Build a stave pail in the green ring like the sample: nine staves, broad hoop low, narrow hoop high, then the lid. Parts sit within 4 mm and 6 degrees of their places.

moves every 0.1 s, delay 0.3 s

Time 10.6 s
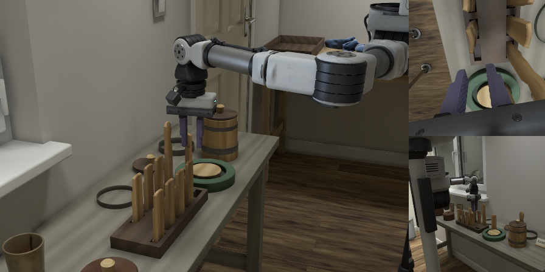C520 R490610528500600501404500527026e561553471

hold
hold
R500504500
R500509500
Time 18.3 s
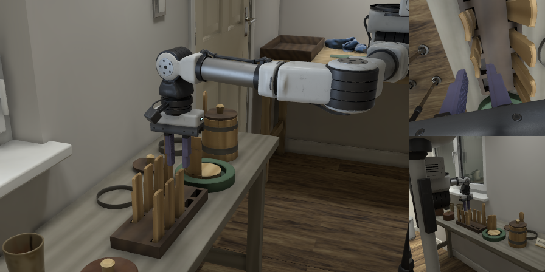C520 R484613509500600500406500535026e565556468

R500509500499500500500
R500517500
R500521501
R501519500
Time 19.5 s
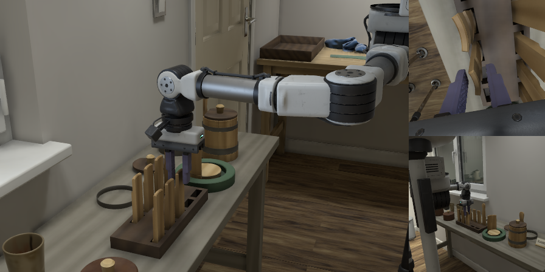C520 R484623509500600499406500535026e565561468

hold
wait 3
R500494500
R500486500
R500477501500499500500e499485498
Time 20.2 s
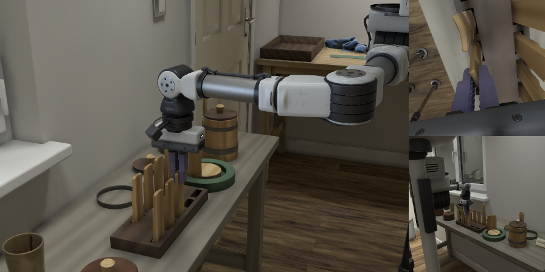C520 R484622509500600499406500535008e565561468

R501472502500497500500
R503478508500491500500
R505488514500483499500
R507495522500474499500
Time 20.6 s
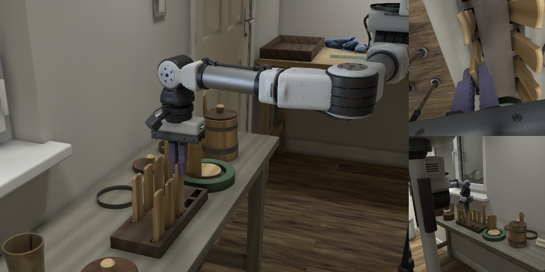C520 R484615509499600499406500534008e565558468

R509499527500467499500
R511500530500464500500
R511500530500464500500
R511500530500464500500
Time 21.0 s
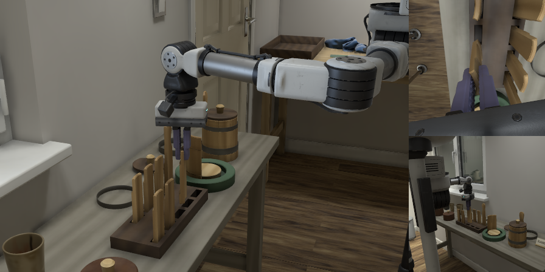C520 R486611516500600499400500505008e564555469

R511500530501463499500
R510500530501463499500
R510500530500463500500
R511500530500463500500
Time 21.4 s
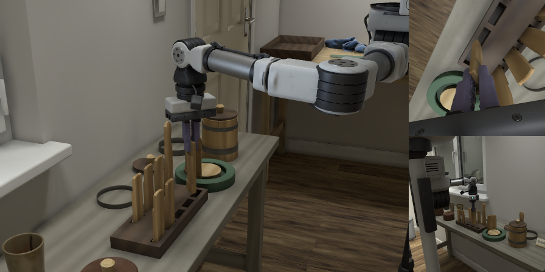C520 R491611529500600499412500453008e561557471

R511500530501463500500
R511500530501463500500
R510500530500463500500
R509502528500466500500
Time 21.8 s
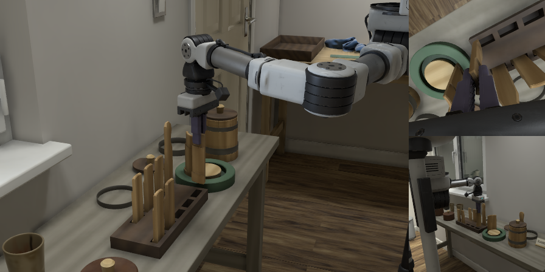C520 R495611542500600500449500414008e556559474

R509504525500469500500
R507508518500477500500
R504511512500486500500
R502508505501493500500e497470500
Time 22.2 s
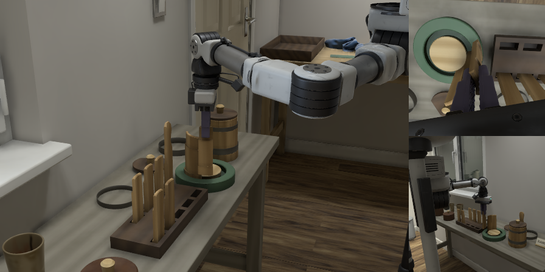C520 R499611554499600501498501400008e551561478

hold
R500499499
hold
hold
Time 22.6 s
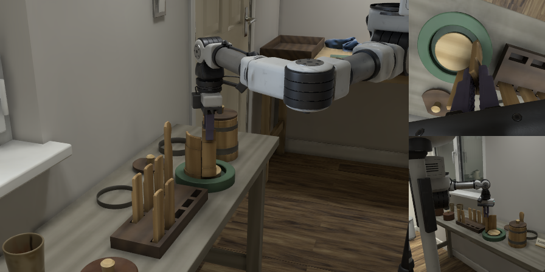C520 R501615558498600500517501401008e548559481

R500500501
R499501502499500499500
R499502502
R499503502
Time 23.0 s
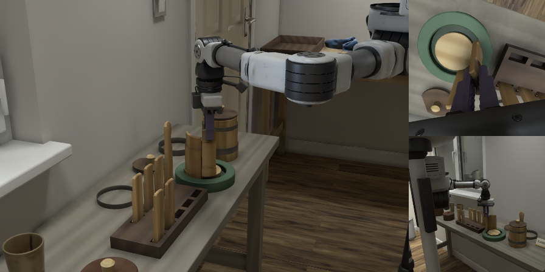C520 R501615558499600501516501401008e549555480

R500504501
R500506500
R500509500
R500511500
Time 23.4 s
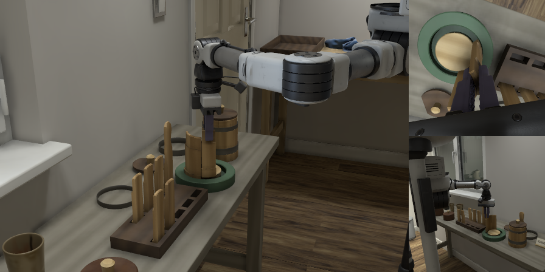C520 R501616559500600500517500401008e548555481

R500510500
R500507500500500500518
hold
R500501500
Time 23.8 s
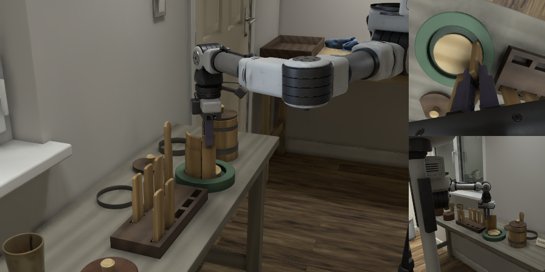C520 R501620559500600500517500401008e547557482

hold
hold
hold
R500494500
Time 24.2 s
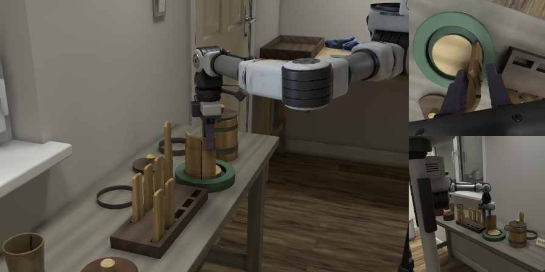C520 R501621559500600500516500401026e547558482

R500486500
R500477499500501500500
R499473496500503500500
R496478490500510500500e506485494
R493488482500518500500
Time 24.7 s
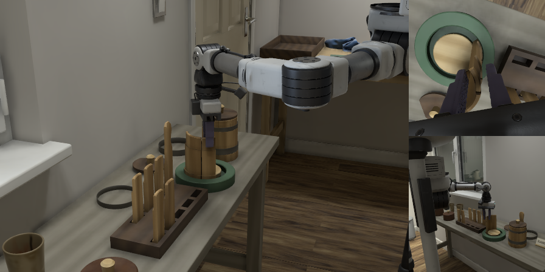C520 R501618559500600500517500401026e547557482

R490495472500526500500
R488499465500532500500
R487500462500535500500e516502486
R486500462500537500500e516499487
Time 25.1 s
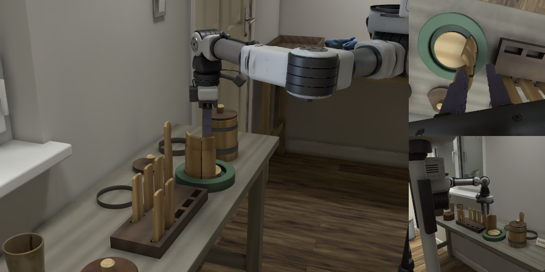C520 R499610555499600500502500400026e550552480

R486501461500537501500e516499488
R487502461500537501500e515503489
R486499462500537500500e511502492
R487499462500537500500e510501493
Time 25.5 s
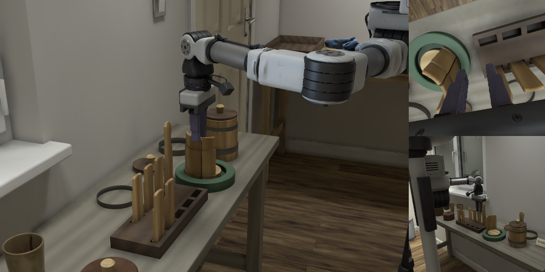C520 R494609539500600501454501411026e556553474

R487501461500537500500e509501494
R486500461500537501500e508499495
R486500461500537501500e508500495
R487500461499536501500e504502497
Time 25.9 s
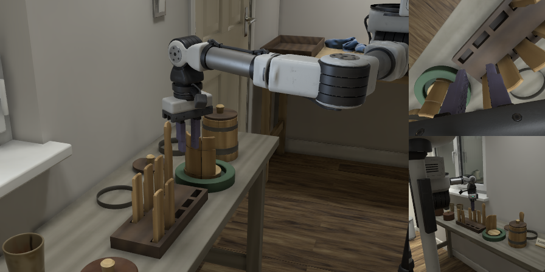C520 R488609523500600501415501448026e562554470

R487501464499534501500
R489505468500531501500
R492507476500523500500e501502499
R495510485500515500500e500501500
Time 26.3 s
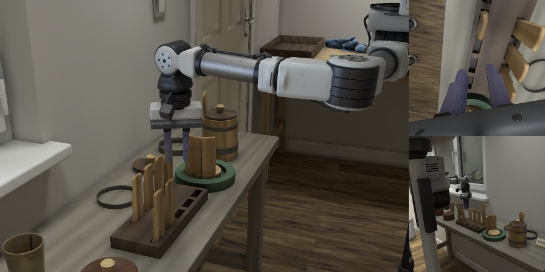C520 R482609506500600500400500499026e564554468

R497507494
hold
hold
hold
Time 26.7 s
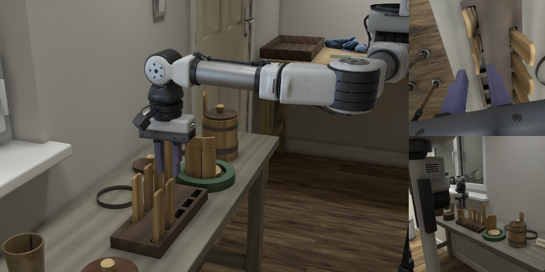C520 R479612496500600501406500533026e565556468

hold
R500504500499501501500
R501509500
R501517500
R500521500
R500519500
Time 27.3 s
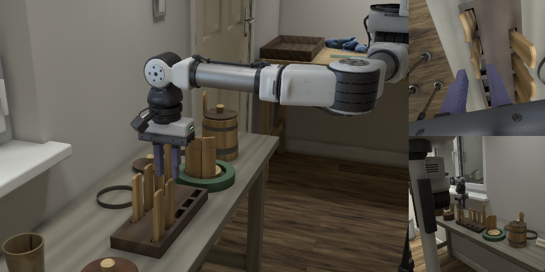C520 R479613495500600500406500535026e565556468

R500513501
R500506500
hold
hold
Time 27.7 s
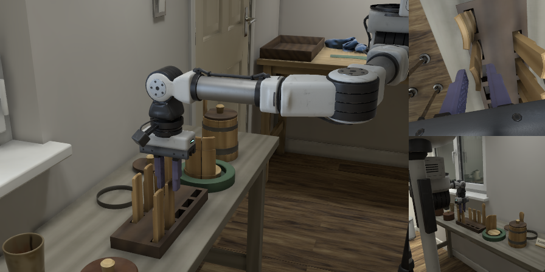C520 R479621495500600500406500535026e565561468

R500500500500500500474
hold
hold
hold
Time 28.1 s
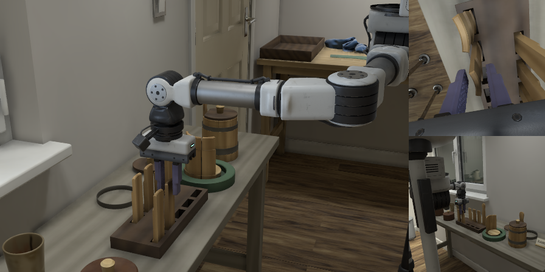C520 R479623495499600500406500535026e565561468

hold
hold
hold
hold
R500493500
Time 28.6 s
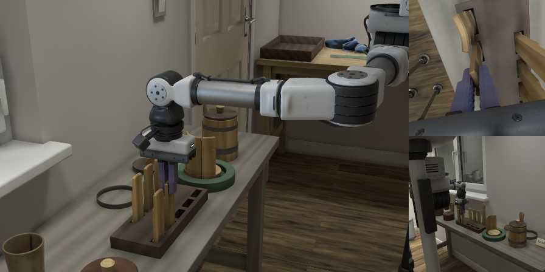C520 R479623495499600500406500535008e565561468

R500485500
R502476501500499500500e500484499
R505472502500496500500
R513478505500489500500
R522488510500480499500
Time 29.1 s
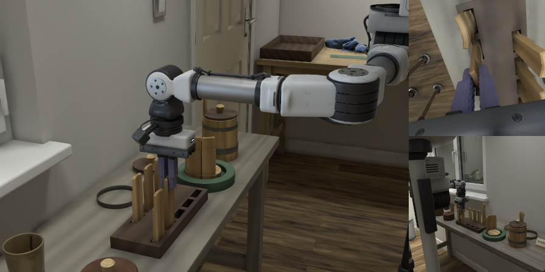C520 R479619495499600500406499535008e565560468

R530496516500471499500
R534499520500465499500e519498489
R535500523500462499500e517499492
R533500524500462499500e514498494
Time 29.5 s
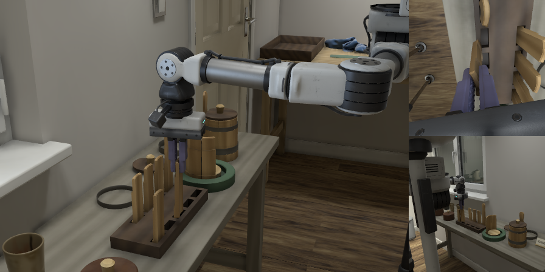C520 R486611499500600499401500514008e569555466

R529500526501462499500e511501495
R526500528501461499500e507501497
R523500529500461499500e502498499
R520500530500461499500
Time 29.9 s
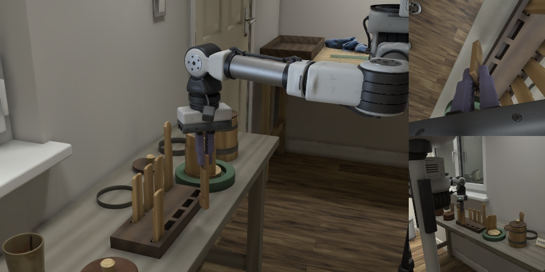C520 R500611508500600499408499461008e577555462

R516500531500461499500
R513500532501462500500
R510500534501462500500e485499507
R507499536500461500500e480497509
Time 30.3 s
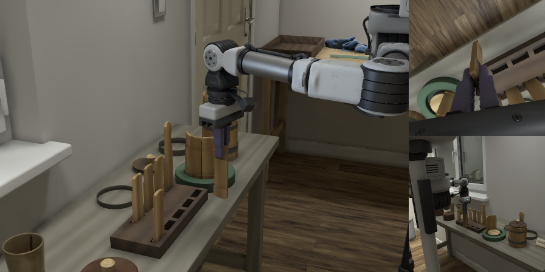C520 R509611521501600500444500417008e578555462

R504500537500461500500e475497513
R501501538500461500500e473497515
R498500539500461500500e470496518
R495499540500462500500e468498521
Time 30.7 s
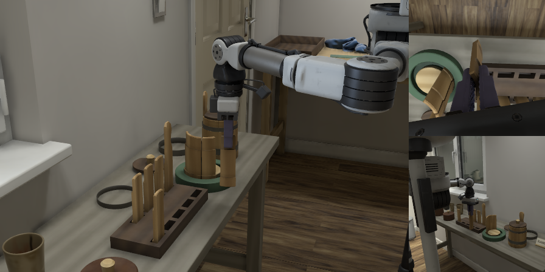C520 R513611536500600500497500400008e571554464

R492501539501464500500e468498524
R491505537501467500500
R493509528500475500500
R495511518500484500500
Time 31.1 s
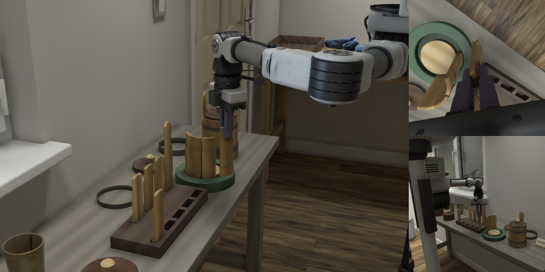C520 R512611552499600500551501414008e558553472

R497508508500492500500
hold
hold
hold
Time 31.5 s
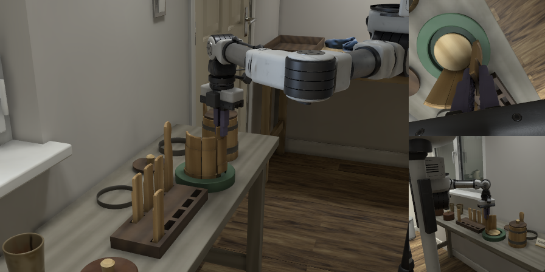C520 R509614563499600500576501435008e548554481

hold
R499500501
R498501501500500501500
R497502501
R498503501
R499505501
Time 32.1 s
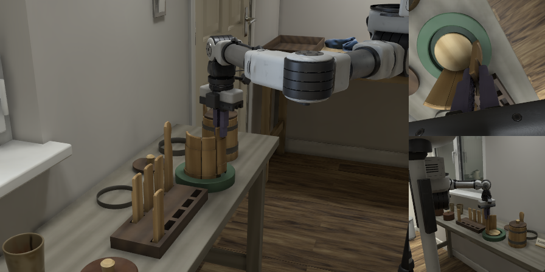C520 R509615563499600500576501435008e548555481

R500507500
R500509500
R500511500
R500510500
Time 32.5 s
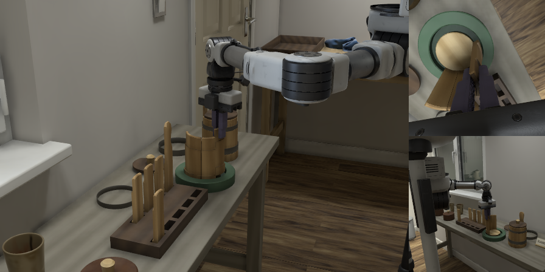C520 R508616564499600500576501435008e547555482

R500507500500499500518
hold
R500501500500500500500
hold
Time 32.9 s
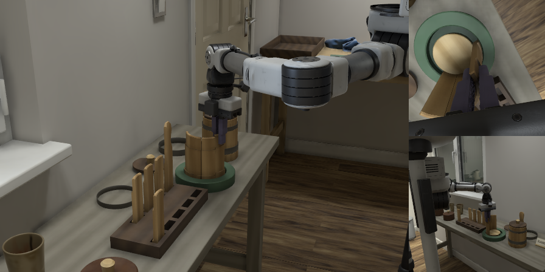C520 R508620564499600500576501435008e547558482

hold
hold
hold
hold
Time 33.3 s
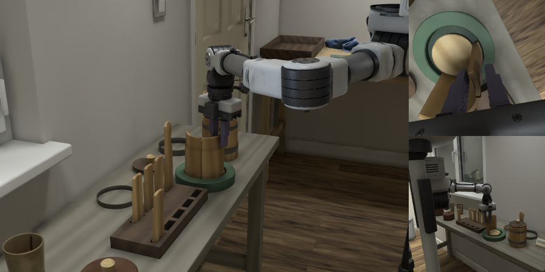C520 R508621564499600500577501436026e547558482

hold
R500493500
R500485500e499489499
R499477498500501500500
R498473496500504500500
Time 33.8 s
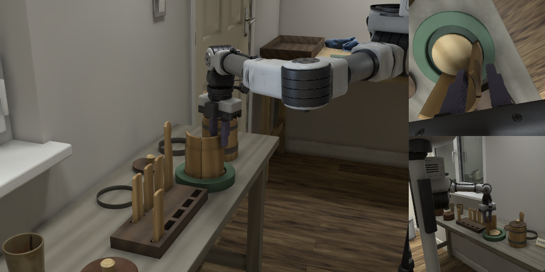C520 R508621564499600500577501436026e547558482

R495479488500512500500
R492489480500520500500
R488496471500529500500e516499485
R485499465500535500500e518500484
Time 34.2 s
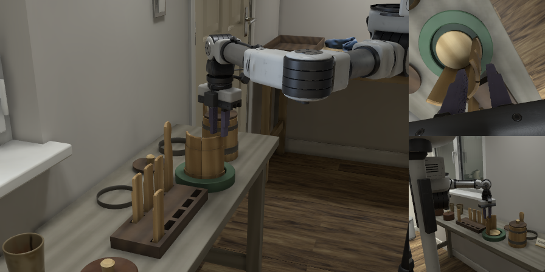C520 R507612563499600500575501434026e548553481

R484500462500538500500e518503485
R483501461500538500500e516502488
R483501461500539500500e515501489
R484500462500539500500e514500490
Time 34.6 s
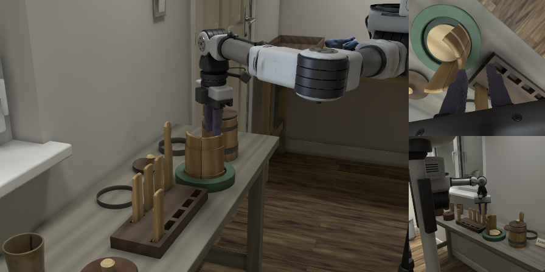C520 R503609551499600501544501410026e554553476

R484499462500539500500
R484501462500539501500
R484500461500539501500e508501495
R484500461499539501500e508498495
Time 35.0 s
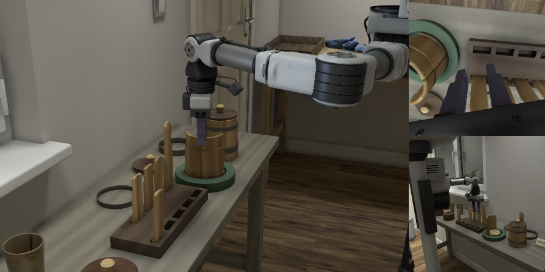C520 R496609535500600501489501401026e560553471

R484500461499539501500e504500497
R484501461500539500500
R483501461500538500500
R483501462500538501500e501499499
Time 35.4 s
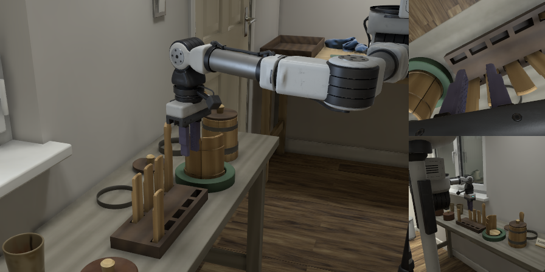C520 R489609518500600501437501423026e565554468

R483499462500539501500e500497500
R484499461499539501500e499497501
R485501464499537501500e496501502
R486503467500533501500e496502501
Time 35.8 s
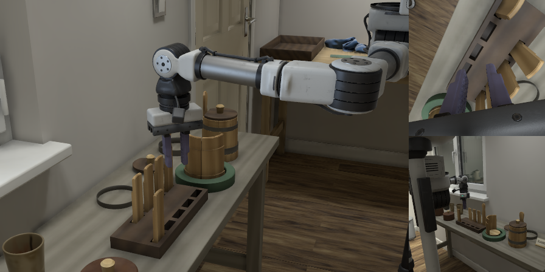C520 R482610502501600501405501468026e566555468

R490507476500525501500e496502502
R494511485500516501500
R497508493
R499503497499502500500
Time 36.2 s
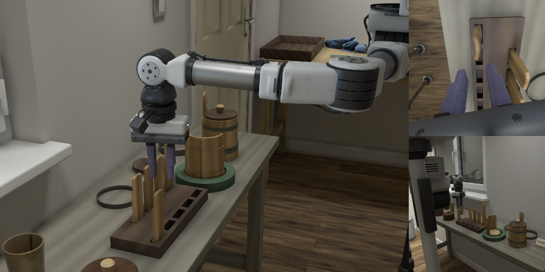C520 R476610486500600501402500521026e564555468

hold
hold
hold
R500504501
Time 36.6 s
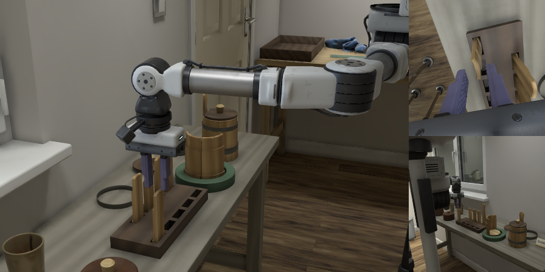C520 R474613482500600500406500535026e564556469

R500509502
R500516502
R500520501
R500518500
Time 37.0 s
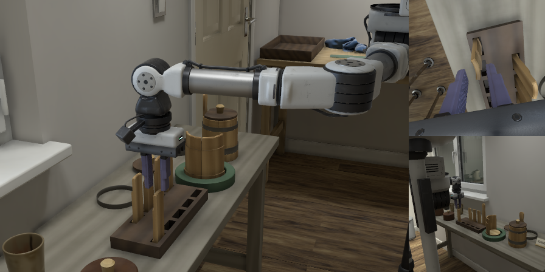C520 R474614482500600500406500535026e563556469

R500512500
R500506500
hold
hold
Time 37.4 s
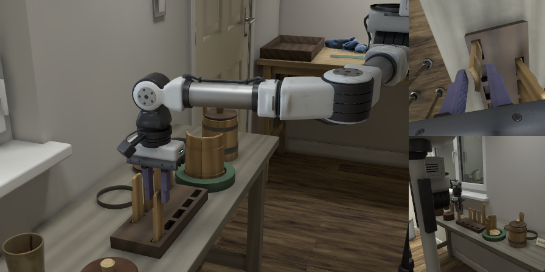C520 R474621482500600500406500535026e563561469

R500500500500500501474
hold
R500500500500500500500
hold
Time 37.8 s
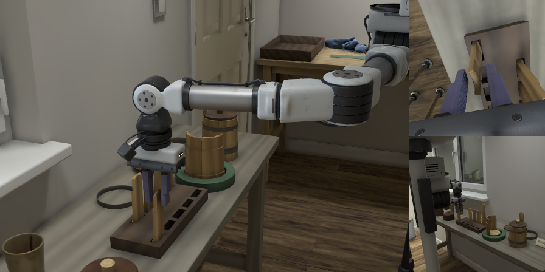C520 R474622482500600500406500535026e563561469

hold
hold
hold
hold
